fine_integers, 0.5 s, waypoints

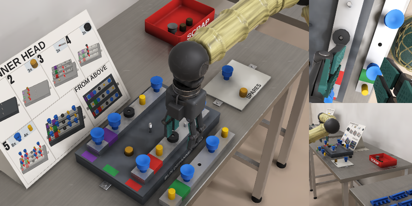R 576 -118 988, 1 0 -100, -97 26 -1, 56. Base. Camera 343 642 1871, 27 -66 -70, -93 -38 0
57587,-11841,98839,-19105,24837,-141,5555,0,0,0

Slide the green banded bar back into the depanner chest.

52884,-13216,93710,-19166,24913,-51,5556,-3,9,-2
